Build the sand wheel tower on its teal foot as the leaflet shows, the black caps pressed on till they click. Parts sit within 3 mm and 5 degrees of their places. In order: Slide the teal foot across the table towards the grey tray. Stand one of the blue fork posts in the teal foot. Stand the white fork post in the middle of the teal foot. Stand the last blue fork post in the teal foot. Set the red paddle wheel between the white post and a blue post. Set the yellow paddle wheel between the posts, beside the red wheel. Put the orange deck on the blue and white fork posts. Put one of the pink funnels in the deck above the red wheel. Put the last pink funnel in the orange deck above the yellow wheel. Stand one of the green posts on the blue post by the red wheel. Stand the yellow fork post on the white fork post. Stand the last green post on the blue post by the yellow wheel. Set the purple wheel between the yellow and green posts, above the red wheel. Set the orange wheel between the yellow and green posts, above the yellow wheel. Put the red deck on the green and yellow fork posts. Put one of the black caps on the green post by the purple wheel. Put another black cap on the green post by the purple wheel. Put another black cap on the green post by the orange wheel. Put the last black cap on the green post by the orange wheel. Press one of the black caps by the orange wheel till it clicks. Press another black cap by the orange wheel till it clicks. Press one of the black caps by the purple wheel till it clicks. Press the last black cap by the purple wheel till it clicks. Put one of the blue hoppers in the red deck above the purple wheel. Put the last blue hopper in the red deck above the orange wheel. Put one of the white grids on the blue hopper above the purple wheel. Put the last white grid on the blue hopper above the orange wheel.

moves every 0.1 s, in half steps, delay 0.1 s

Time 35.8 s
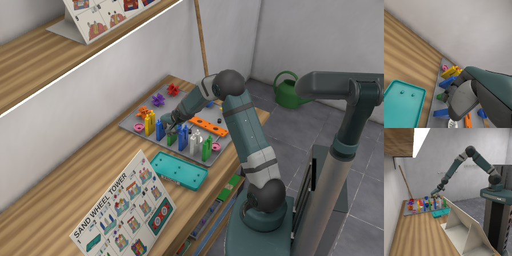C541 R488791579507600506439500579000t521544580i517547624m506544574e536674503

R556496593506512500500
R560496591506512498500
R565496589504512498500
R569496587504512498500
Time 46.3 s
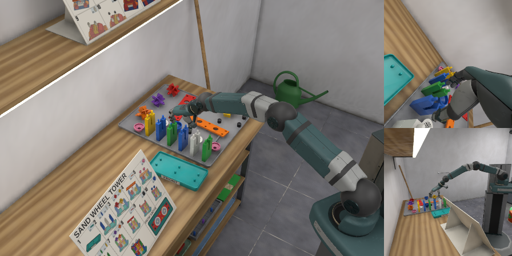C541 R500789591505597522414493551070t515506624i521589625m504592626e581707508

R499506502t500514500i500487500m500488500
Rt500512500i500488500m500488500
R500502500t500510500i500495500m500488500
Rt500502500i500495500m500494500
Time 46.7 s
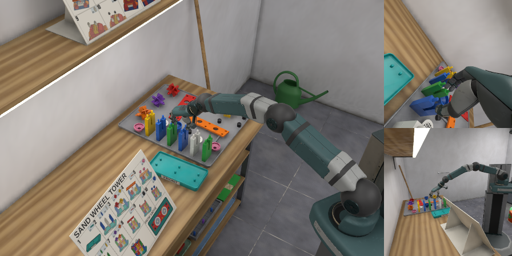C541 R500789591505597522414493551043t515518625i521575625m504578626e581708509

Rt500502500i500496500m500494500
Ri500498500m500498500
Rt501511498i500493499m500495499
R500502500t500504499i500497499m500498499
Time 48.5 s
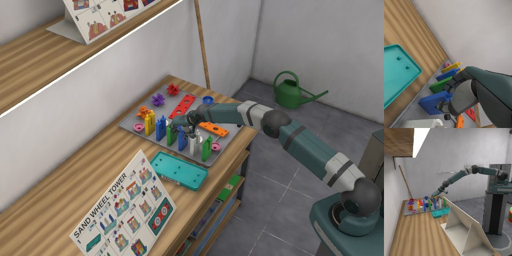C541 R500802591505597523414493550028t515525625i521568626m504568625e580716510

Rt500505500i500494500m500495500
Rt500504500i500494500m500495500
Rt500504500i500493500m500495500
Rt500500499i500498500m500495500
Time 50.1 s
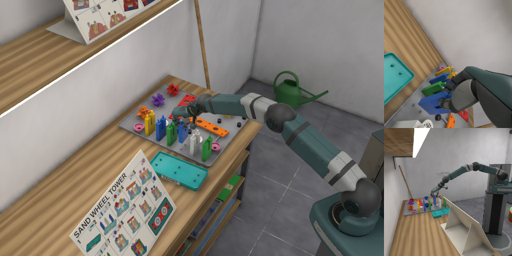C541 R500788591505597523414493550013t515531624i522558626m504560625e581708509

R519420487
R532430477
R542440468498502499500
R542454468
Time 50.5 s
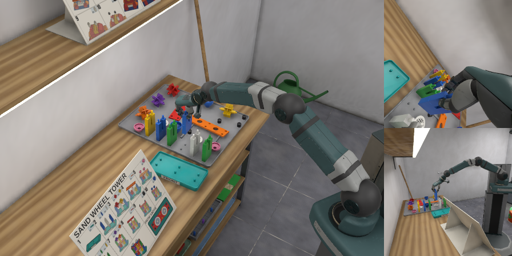C541 R506770586506597523414493551013t515531624i522558626m504560625e587690503

R533466476
R520480485
R509492495
hold
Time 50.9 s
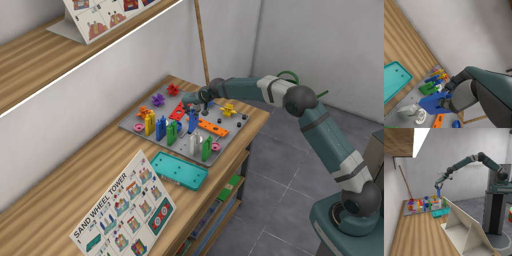C541 R510766583506597523414493551013t515531624i522558626m504560625e591684500

hold
hold
B504500500
B515500502
B531500505
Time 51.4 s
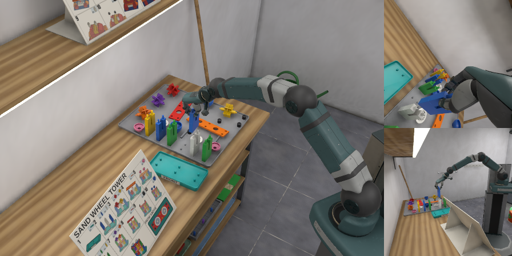C541 R510765582506597522414493551013t515531624i522558626m504560625e589683499

B545500508
B553501510
R500500500 B556501510
B552500508
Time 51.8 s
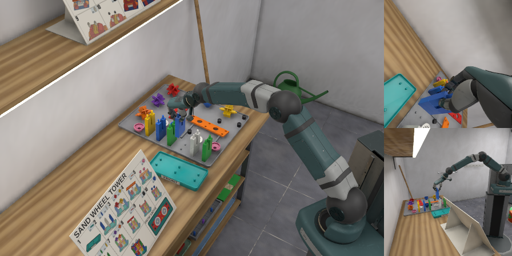C541 R489766570506597523413494549013t515531624i522558626m504560625e569683487

B543500505
B530500505
Rt504521493 B514500503
hold
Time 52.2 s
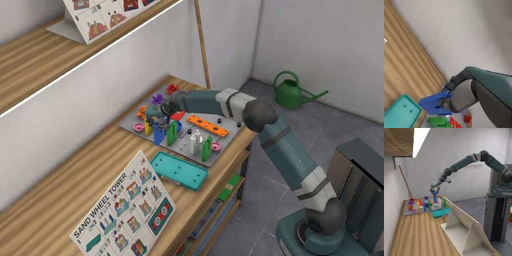C541 R474766560506597523412494548013t515531624i522558626m504560625e558683481

hold
hold
hold
hold
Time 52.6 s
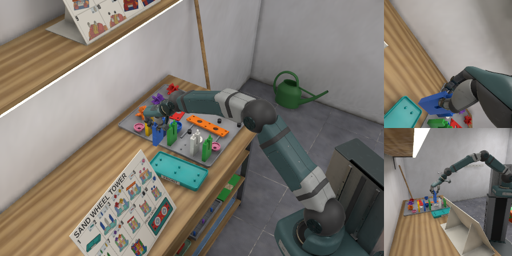C541 R473766560505597523412494548013t515531625i522558626m504560625e557683480

hold
hold
hold
R500520503
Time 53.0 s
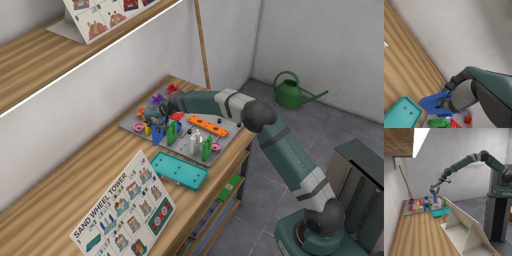C541 R473766560505597523412494548013t515531625i522558626m504560625e557683480

R500546506
R499574510500502500500
R499590513499502501500
R501590511499502501500
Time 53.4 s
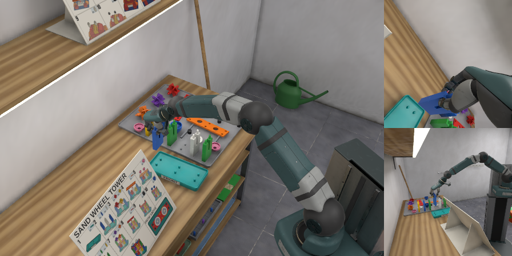C541 R473777561505597522413494549013t515531625i522558626m504560625e554690484

R502584507
R500564503
R500544500501500501500
R500524500
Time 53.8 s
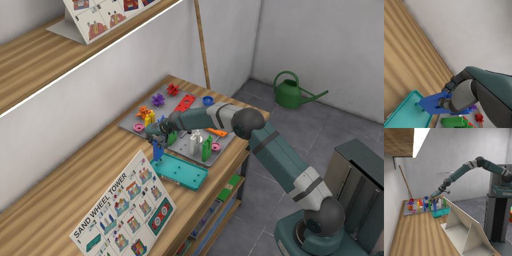C541 R473792563506597522413494549013t515531625i522558626m504560625e551697487

R500510500
R500502500
hold
R500500500
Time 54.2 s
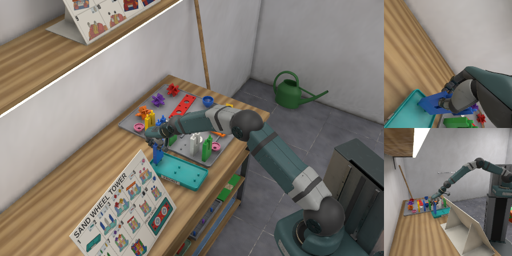C541 R473795563505597523413493549013t515531625i522558626m504560625e551699487

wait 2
R500502500499500499500
R499504499
R499506499499498499500
R500506500
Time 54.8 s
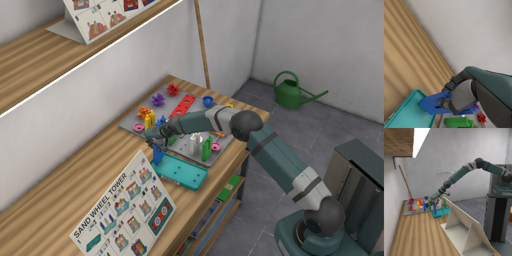C541 R473796563506597522413494549013t515531625i522558626m504560625e551699487

R500510500
R500514500500500500500
R500516500
R500514500
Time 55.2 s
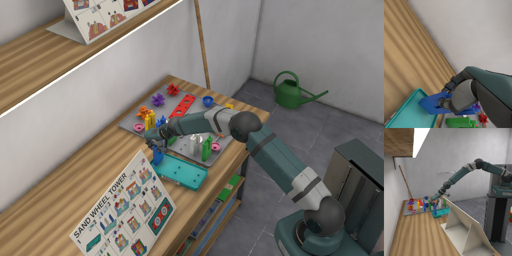C541 R473798563506597522413495549013t515531625i522558626m504560625e550701488

R500510500
hold
hold
Rt502516495i498489496m501496499
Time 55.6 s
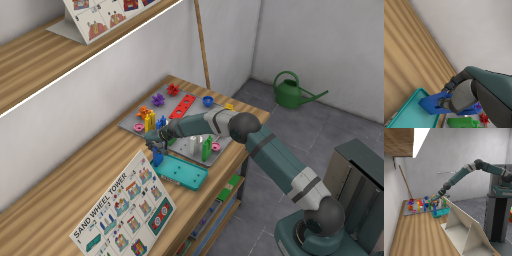C541 R473800563506597522413494549013t515531625i521558626m504560625e550702488

Rt501506499i499496499m500499500
Rt500499500i500501500m500501500
Rt500497500i501503500m499503500
Rt500495500i501505500m500505500
Rt501491500i500513499m500510500
Rt501494500i499510500m500507500
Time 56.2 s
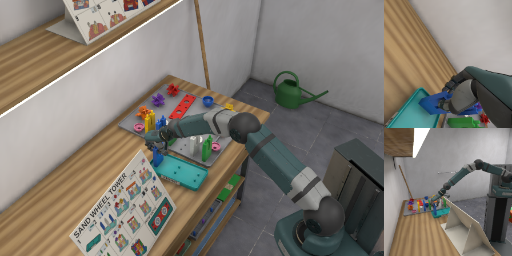C541 R473800563506597522413495549025t515526625i522565626m504566625e550702488

Rt500497500i499506500
Rm500501500
Rt500501500
R500496500
R500476500
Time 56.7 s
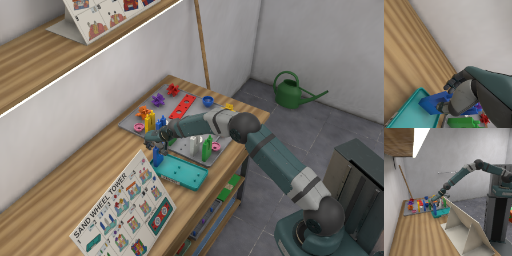C541 R473800563506597522413494549033t515523625i521571626m504570625e550702488

R504456501
R525444511501500499500
R548444524504502496500
R571460534505502494500
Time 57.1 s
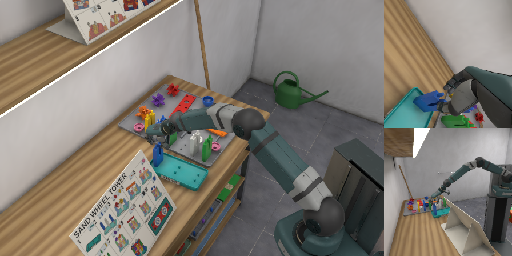C541 R476791564507597523413495549033t515523625i521571626m504570625e552697487

R589480542505502491500
R599490543506502490500
R603490541506504490500
R604490537506504490500
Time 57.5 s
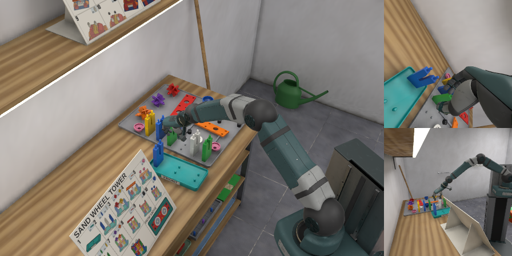C541 R495786573513595527414498551033t515523625i521571626m504570625e560689489

R597492533506502490500
R578494524504502493500
R555496517503502494500
R529496510
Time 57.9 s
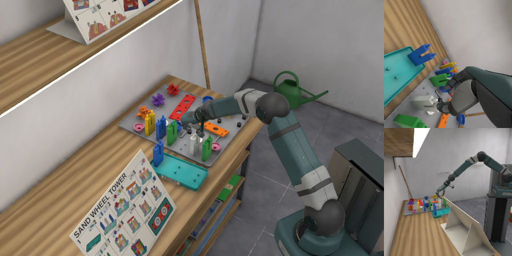C541 R513785579519593530415500552033t515523625i521571626m504570625e568684490

hold
R504500501
hold
R500502503
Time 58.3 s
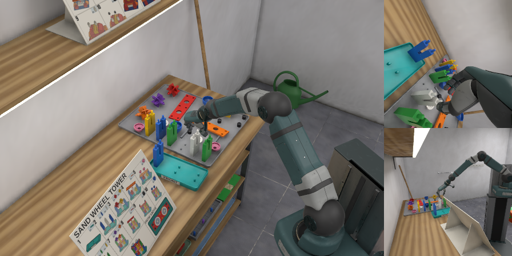C541 R516784579520593531415501552033t515523625i521571626m504570625e570683490

R495506512503498500500
R491512522506496500500
R492518517
R496520510503498500500
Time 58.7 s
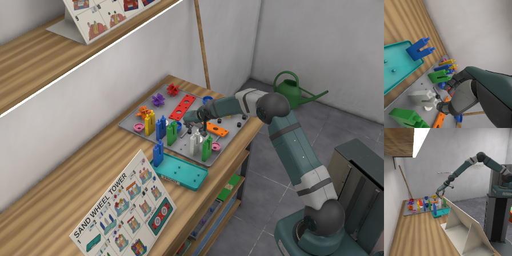C541 R515786583520592533414500551033t515523625i521571626m504570625e569685492

R500514503
R500508500
R500504500
hold
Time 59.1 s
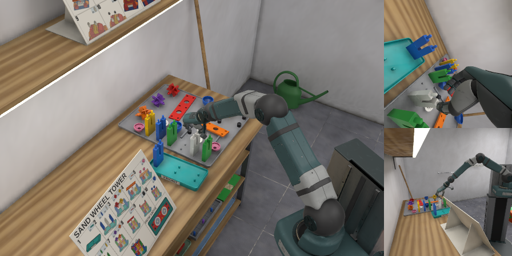C541 R514789583520592534414500551033t515523625i521571626m504570625e568687493

R500500500
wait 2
R494512497
R490524496499500501500
R490532496
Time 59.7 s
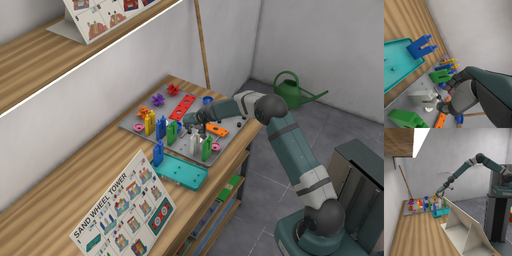C541 R514791583520592534414500550033t515523625i521571626m504570625e567689494

R496534499
R499536499
R500534500
R500532500
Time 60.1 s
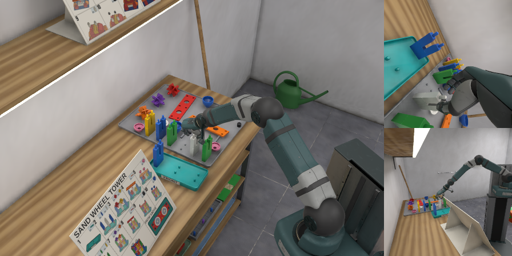C541 R513797583520592534414500551033t515523625i521571626m504570625e566692495

R500528500
R501518499
hold
hold
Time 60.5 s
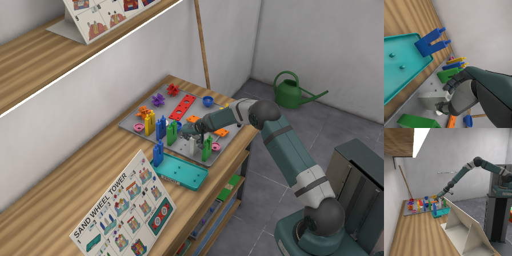C541 R513803583520592534414500551033t515523625i521571626m504570625e565696497

hold
Rt500506500i500493500m500495500
hold
Rt500506500i500493500m500495500
Rt500505500i500493500m500495500
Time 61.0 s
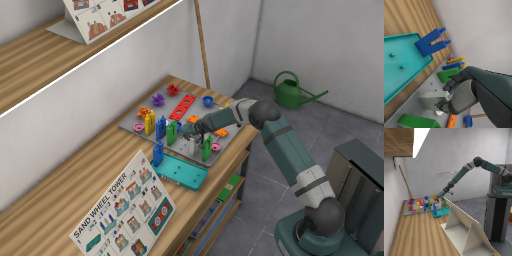C541 R513803583520592534414500551023t515528625i521565626m504566625e565696497

Rt500505500i500493500m500495500
Rt500505500i500492500m500495500
Rt500500499i500498499m500494500
Rt500504499i500495499m500499500
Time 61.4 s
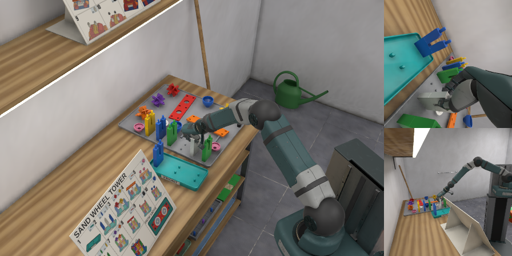C541 R513803583520592534414500551015t515530625i521560627m504561626e565696497

Rt501512497i499491497m500498499
Rt501520494i499487496m500497498
Rt502524492i499484494m501494497
hold
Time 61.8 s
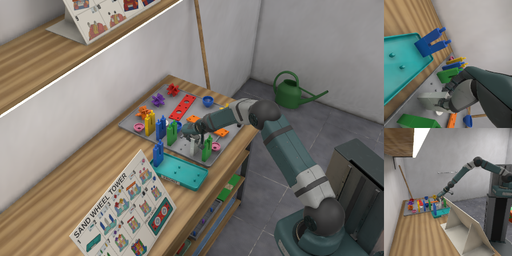C541 R513803583520592534414500551014t515531625i521559627m504560626e565696497

R500488500
R500468500m500494497
R500446500
R501430499
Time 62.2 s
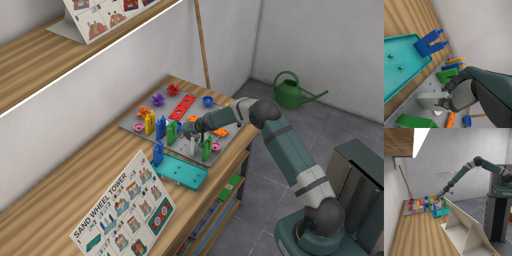C541 R513799583519592534414500551013t515532625i522559626m504560625e566692495

R501418499
R504410496499500499500
R516412485
R531422469500502500500
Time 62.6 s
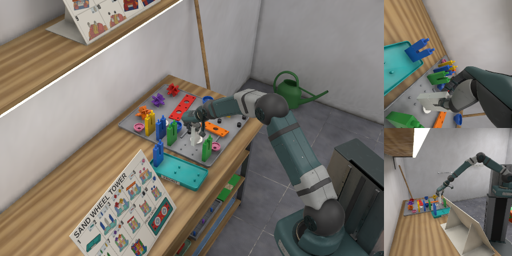C541 R513781582520592534414500550013t515532625i522559626m504560625e570681489

R544434454
R552440445500502500500
R551452449499502499500
R540464461499502499500
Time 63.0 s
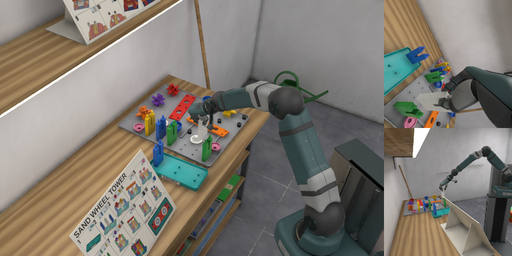C541 R521769573520592534414500551013t515532625i522559626m504560625e576671481

R523480477
R509492492
R503498500
hold
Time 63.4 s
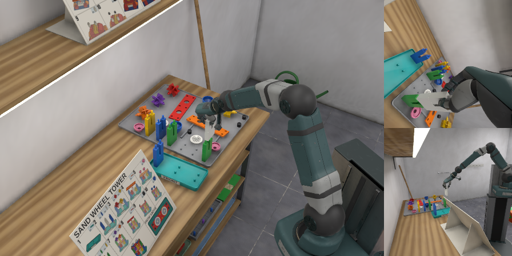C541 R527763568521592533415500552013t515532625i522559626m504560625e580665475

Rt504522492
B504500502
B516500507
B532500514
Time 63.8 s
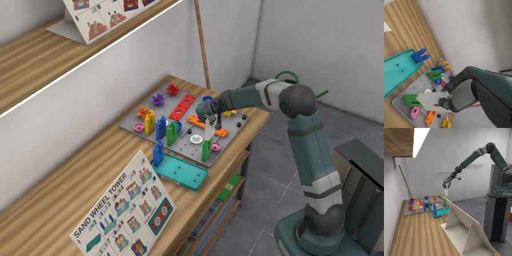C541 R526763567521592533415500552013t516532625i522559627m504560625e580665475

B546501519
B551501522
B548501520
B537501515
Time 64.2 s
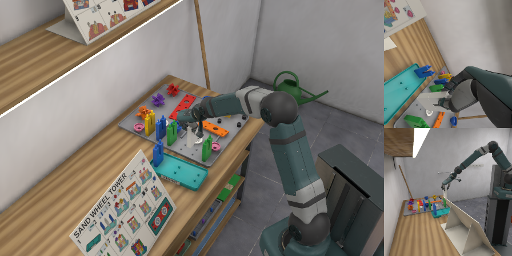C541 R505764554519592534412500548013t516532625i522559627m504560625e564665464

B521500509
hold
hold
hold
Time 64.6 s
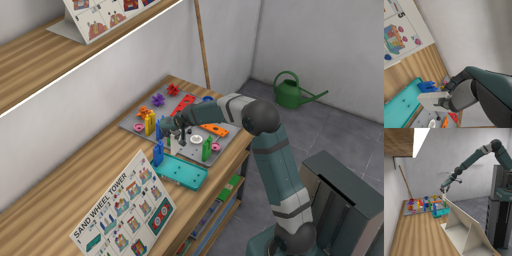C541 R493763545518592535411500545013t516532625i522559627m504560625e554665457

hold
hold
hold
R501516504
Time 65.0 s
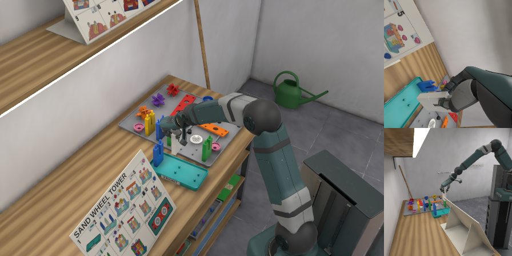C541 R493763546518592535411500545013t516532625i522559627m504560625e554665457

R498536507500502500500i498483493
R500556514
R502572517500504503500
R502580517
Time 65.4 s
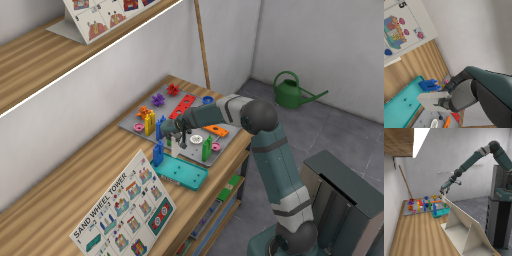C541 R493770547518592534411500546013t516532625i522559626m504560625e552668461

R501582516501504501500
R501576516
R501566510501502501500
R501550504
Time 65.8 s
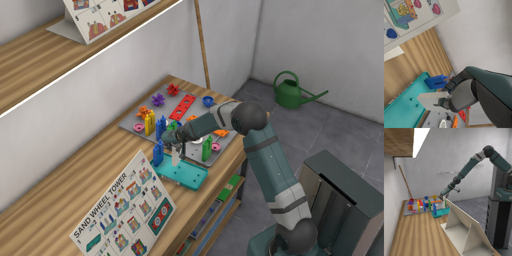C541 R494789551518592534413499548013t516532625i522559626m504560625e547679470

R500532503
R499516501500500500500
R500508500
R501504499
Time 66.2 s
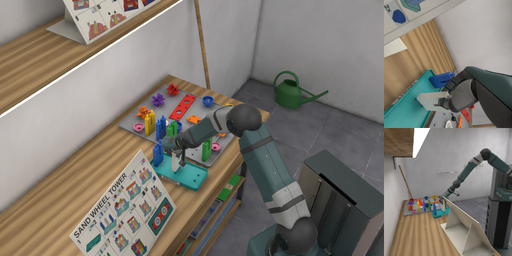C541 R493795552518592534413499549013t516532625i522559626m504560625e545682473

hold
hold
hold
R500500500499500499500
R500502500497498497500
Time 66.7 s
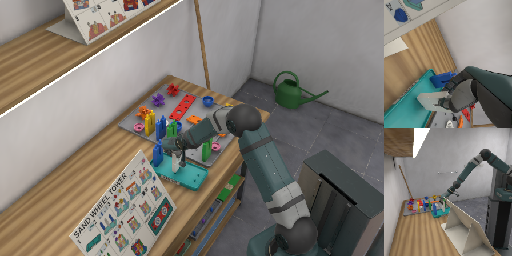C541 R494796552518592534413499549013t516532625i522559626m504560625e545682473

hold
R500504500
R500510500
R500516500
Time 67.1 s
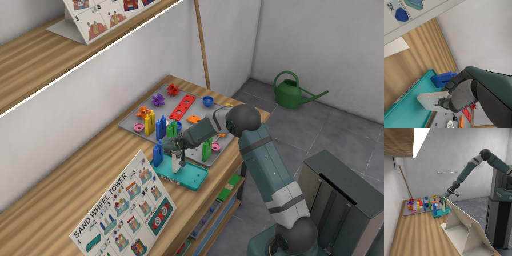C541 R494796551519592533412501548013t516532625i522559626m504560625e545682473

R500518500
R500516500
hold
R500502500
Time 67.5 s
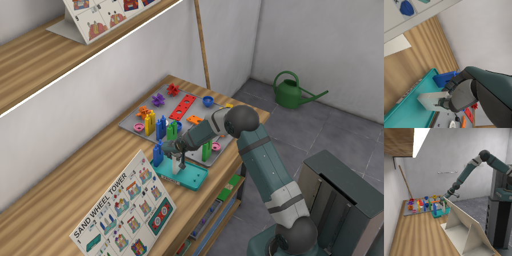C541 R494800552519592533412501548013t516532625i522559626m504560625e544684474

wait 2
Rt502511497i499491497m500497499
Rt501500500i500499500m500499500
Rt500498500i500502500m500502500
Rt500496500i500504500m500505500
